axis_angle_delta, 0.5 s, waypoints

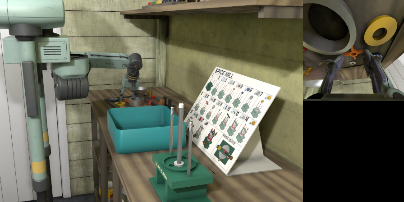R 537 479 31, -8 49 -87, -100 1 9, 55. Base. Camera 194 -1147 448, 28 93 -25, 96 -28 1

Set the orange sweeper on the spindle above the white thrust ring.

position: 0.6 -4.5 8.1; rotation: 0.03 -0.14 -0.99 2.5; gripper: 4.4
base: 0.0 0.0 0.0
